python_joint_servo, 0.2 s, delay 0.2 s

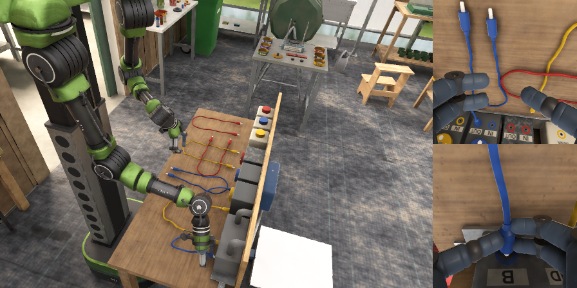R joints 2 9 74 -41 -70 -82, 568 -302 864, 23 2 -97, -9 100 0, 6, tips 0 -9 125, 12 13 131, -12 14 131. L joints -42 -31 122 -39 -98 -49, 300 142 940, 34 -12 -93, 10 99 -10, 31, tips 0 25 129, 12 -23 130, -12 -23 130. Torso joints 784. Base. Camera 654 -804 1895, -14 73 -67, 96 26 8
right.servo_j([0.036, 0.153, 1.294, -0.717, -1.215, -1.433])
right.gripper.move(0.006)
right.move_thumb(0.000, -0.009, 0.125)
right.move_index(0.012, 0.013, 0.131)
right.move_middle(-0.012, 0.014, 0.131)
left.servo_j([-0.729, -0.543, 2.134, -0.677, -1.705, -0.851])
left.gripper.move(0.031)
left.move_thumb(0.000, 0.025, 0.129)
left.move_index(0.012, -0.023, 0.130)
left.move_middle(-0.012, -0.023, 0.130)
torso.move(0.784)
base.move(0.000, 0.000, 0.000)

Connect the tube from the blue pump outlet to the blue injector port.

right.servo_j([0.034, 0.187, 1.253, -0.718, -1.212, -1.428])
right.gripper.move(0.000)
right.move_thumb(0.000, 0.008, 0.113)
right.move_index(0.012, -0.004, 0.120)
right.move_middle(-0.012, -0.004, 0.119)
left.servo_j([-0.725, -0.541, 2.132, -0.677, -1.704, -0.854])
left.move_thumb(0.000, 0.024, 0.129)
